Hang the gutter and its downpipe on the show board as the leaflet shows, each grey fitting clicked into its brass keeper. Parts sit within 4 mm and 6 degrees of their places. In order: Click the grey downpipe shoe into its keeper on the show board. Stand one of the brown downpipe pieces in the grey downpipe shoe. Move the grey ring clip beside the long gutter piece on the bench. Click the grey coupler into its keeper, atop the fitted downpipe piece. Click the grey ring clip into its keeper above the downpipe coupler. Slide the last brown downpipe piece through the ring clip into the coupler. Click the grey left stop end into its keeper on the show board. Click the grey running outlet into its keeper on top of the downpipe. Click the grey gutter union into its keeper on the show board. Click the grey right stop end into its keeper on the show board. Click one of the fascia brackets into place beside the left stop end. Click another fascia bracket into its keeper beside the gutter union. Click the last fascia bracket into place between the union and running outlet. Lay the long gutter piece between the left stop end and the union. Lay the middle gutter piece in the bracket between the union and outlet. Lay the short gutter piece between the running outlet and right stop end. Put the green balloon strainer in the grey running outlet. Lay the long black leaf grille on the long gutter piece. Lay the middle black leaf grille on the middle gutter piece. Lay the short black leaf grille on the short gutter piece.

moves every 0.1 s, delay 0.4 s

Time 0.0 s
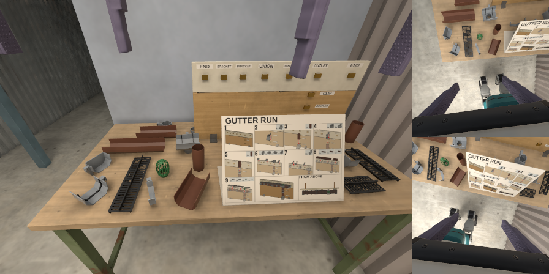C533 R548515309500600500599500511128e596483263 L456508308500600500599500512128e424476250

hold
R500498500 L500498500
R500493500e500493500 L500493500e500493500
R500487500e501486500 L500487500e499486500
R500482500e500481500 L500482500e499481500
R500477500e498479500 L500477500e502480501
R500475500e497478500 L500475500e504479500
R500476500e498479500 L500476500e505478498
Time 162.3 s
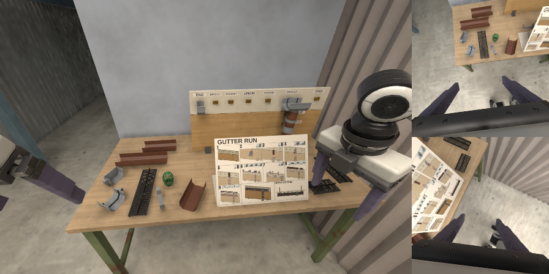C533 R578588313519598508539500408092e628530264 L422570298496594534599500511128e368519227

B542502567
B544503572
R499500500 B546504575
R499500500 B548504577
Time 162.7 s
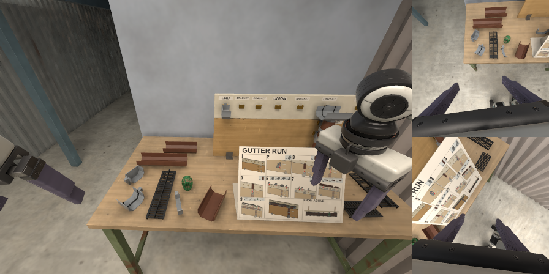C533 R578588314519598508539500408092e627530266 L421570298496594534599500511128e368519226

L499500500 B548503577
B546503574
B544503570
B541503565
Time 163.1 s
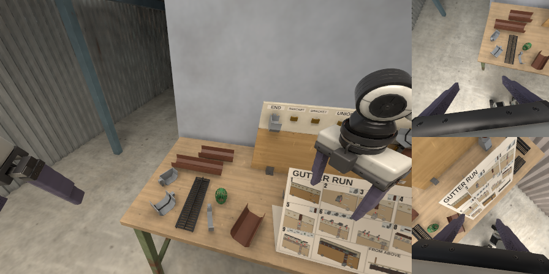C533 R578588314519598508539500408092e629530260 L421571298496594534599500511128e369519227

B536502559
B531501550
B525501541
B519501531
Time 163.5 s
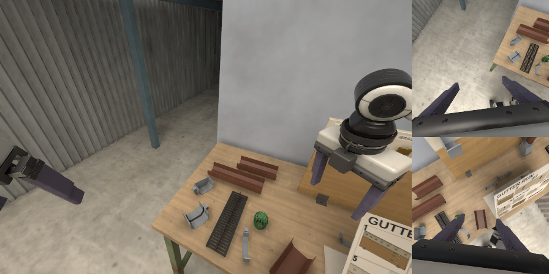C533 R578588314519598508539500408092e627530267 L421570298496594534599500511128e368519226

L501500500 B512500519
R501500498 B505500508
R502500498
hold
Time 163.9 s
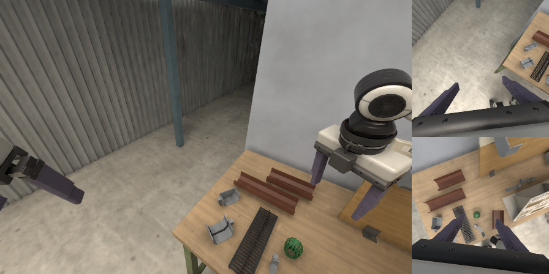C533 R578588314519598508539500408092e628530264 L421571298496594534599500511128e368519226

hold
L500500501
hold
hold
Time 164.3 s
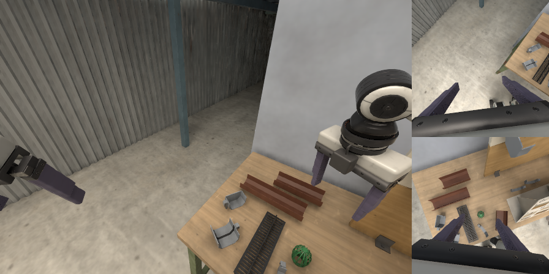C533 R578588313519598508539500408092e627530266 L422571298496594534599500511128e368519226

hold
R490508503
R480517506
R470526509
R463531511
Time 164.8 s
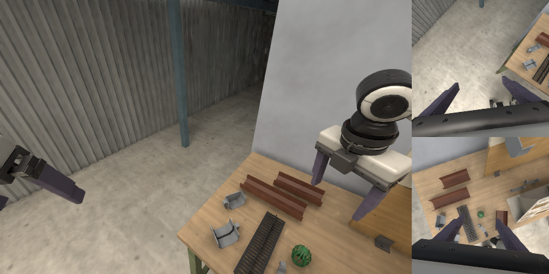C533 R578588313519598508539500408092e627530266 L422570298496594534599500511128e368519226

R459534512
R458535512
R457536512e464506533
R457536513
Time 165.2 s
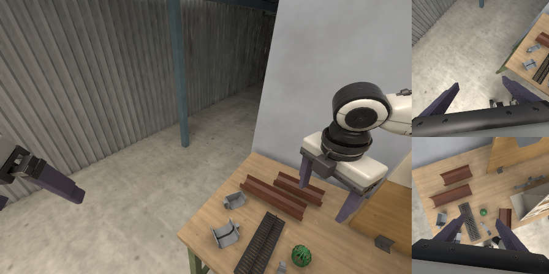C533 R570595316519598508539500408092e622530274 L422570298496594534599500511128e368519226

R457535513
R458535512
R458535513
R459535513
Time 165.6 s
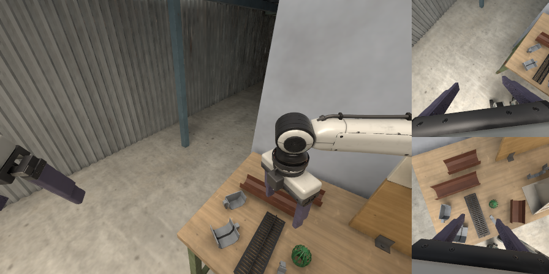C533 R551610321520598508538499408092e607532289 L422570298496594534599500511128e368519226

R466536511
R475535509e472517507
R486531507
R495526505
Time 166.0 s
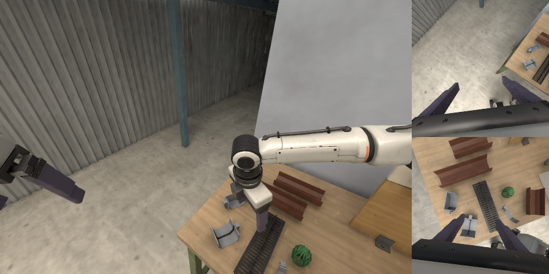C533 R535624325520598508539499408092e589540300 L422570298496594534599500511128e368518226

R500518503
R502510502
R501505501
hold
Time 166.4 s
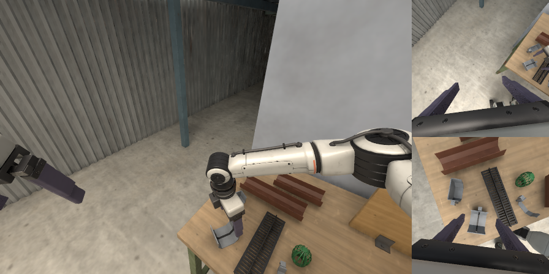C533 R521641330520598508538499408092e575548304 L422570298496594534599500511128e368518226

hold
hold
R503510501
R506521502
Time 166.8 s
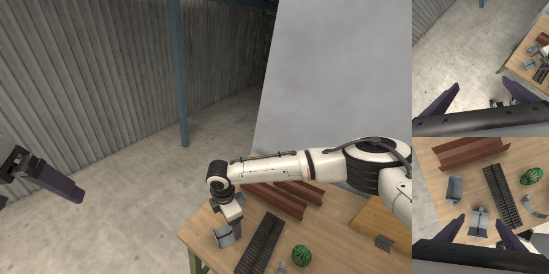C533 R521646331519598508539500408092e574552304 L422570298496594534599500511128e368519226

R507527502
R505528502
R504526502
R504522502e495509499
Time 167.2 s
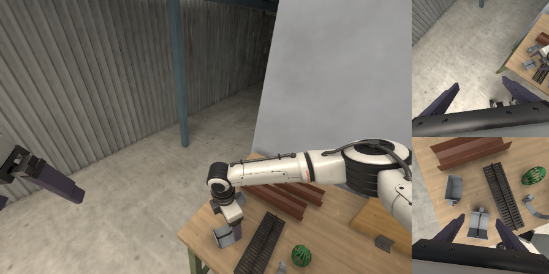C533 R522650331519598508539500408092e574553304 L422570298496594534599500511128e368519226

R503515501
R502508500500500500460
R501504500500500500460
R500501501500500500460
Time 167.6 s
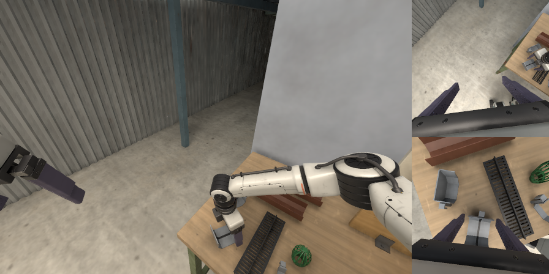C533 R524661332519598508539500408092e574560303 L422570298496594534599500511128e368519226

R500500500
R500500500
R500500500500500500460
R500500500500500500490
